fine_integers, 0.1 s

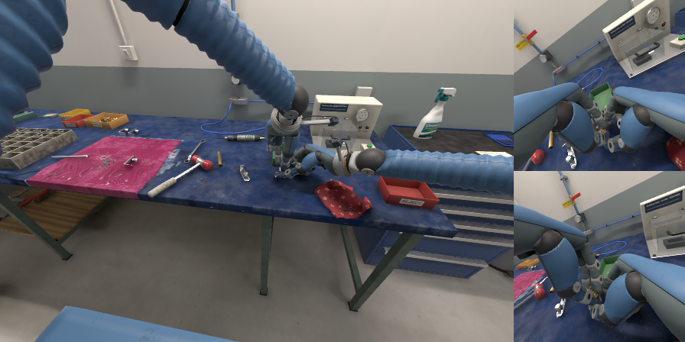R 733 -6 37, -7 79 -62, 100 8 0, 8, tips 28 51 198, 29 97 200, 11 72 101, -18 68 90. L 731 5 82, 0 2 -100, -98 -20 0, 2, tips 27 -58 197, 43 -88 200, 10 -85 198, -19 -69 90. Camera 107 11 491, 80 13 -59, 16 -99 0
73316,-579,3718,-15974,-17355,-7772,753,2806,5107,19808,2886,9742,20005,1114,7159,10114,-1848,6843,9025,73068,526,8153,-24212,19823,184,215,2681,-5846,19663,4275,-8837,19990,1008,-8465,19753,-1929,-6888,8995

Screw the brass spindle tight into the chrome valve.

73163,-399,3578,-15948,-17382,-7744,0,2863,6836,19326,3228,7847,19396,1110,7167,10113,-1844,6760,9057,72986,443,8107,-19336,24808,48,0,2670,-6992,19305,4045,-8079,19735,1053,-8211,19603,-1880,-6838,9053
